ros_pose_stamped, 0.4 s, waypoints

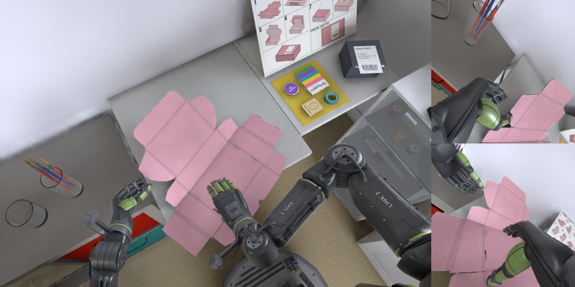R 425 42 53, 28 -1 -96, 96 0 28, 96, tips 15 -12 123, 21 106 124, 4 106 126, -12 107 122, -28 105 102. L 579 211 85, 36 -89 -28, -69 -46 57, 30, tips 15 -25 124, 21 -70 125, 4 -70 125, -12 -69 122, -27 -72 109. Base. Camera 286 116 903, 34 -17 -92, -49 -87 -2
right_pose: {position: {x: 0.4254, y: 0.0416, z: 0.0531}, orientation: {x: 0.702, y: 0.699, z: 0.095, w: 0.101}}
right_gripper: {position: 0.0960}
right_thumb: {thumb_x: 0.0150, thumb_y: -0.0122, thumb_z: 0.1229}
right_index: {index_x: 0.0211, index_y: 0.1056, index_z: 0.1243}
right_middle: {middle_x: 0.0041, middle_y: 0.1062, middle_z: 0.1255}
right_ring: {ring_x: -0.0123, ring_y: 0.1070, ring_z: 0.1217}
right_little: {little_x: -0.0281, little_y: 0.1047, little_z: 0.1020}
left_pose: {position: {x: 0.5785, y: 0.2105, z: 0.0853}, orientation: {x: 0.769, y: -0.219, z: 0.369, w: 0.473}}
left_gripper: {position: 0.0301}
left_thumb: {thumb_x: 0.0153, thumb_y: -0.0246, thumb_z: 0.1243}
left_index: {index_x: 0.0208, index_y: -0.0695, index_z: 0.1254}
left_middle: {middle_x: 0.0038, middle_y: -0.0698, middle_z: 0.1251}
left_ring: {ring_x: -0.0124, ring_y: -0.0695, ring_z: 0.1219}
left_little: {little_x: -0.0274, little_y: -0.0722, little_z: 0.1091}
base: {forward: 0.0000, left: 0.0000, turn_left: 0.000}

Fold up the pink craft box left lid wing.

right_pose: {position: {x: 0.4246, y: 0.0414, z: 0.0531}, orientation: {x: 0.702, y: 0.699, z: 0.095, w: 0.101}}
right_thumb: {thumb_x: 0.0151, thumb_y: -0.0117, thumb_z: 0.1235}
right_index: {index_x: 0.0211, index_y: 0.1055, index_z: 0.1243}
right_middle: {middle_x: 0.0041, middle_y: 0.1064, middle_z: 0.1255}
right_ring: {ring_x: -0.0122, ring_y: 0.1063, ring_z: 0.1216}
right_little: {little_x: -0.0284, little_y: 0.1049, little_z: 0.1016}
left_pose: {position: {x: 0.5887, y: 0.1891, z: 0.0874}, orientation: {x: 0.769, y: -0.220, z: 0.369, w: 0.473}}
left_gripper: {position: 0.0303}
left_thumb: {thumb_x: 0.0152, thumb_y: -0.0243, thumb_z: 0.1243}
left_index: {index_x: 0.0208, index_y: -0.0695, index_z: 0.1251}
left_middle: {middle_x: 0.0043, middle_y: -0.0696, middle_z: 0.1252}
left_ring: {ring_x: -0.0125, ring_y: -0.0700, ring_z: 0.1219}
left_little: {little_x: -0.0274, little_y: -0.0720, little_z: 0.1091}
base: {forward: 0.0001, left: 0.0000, turn_left: 0.000}
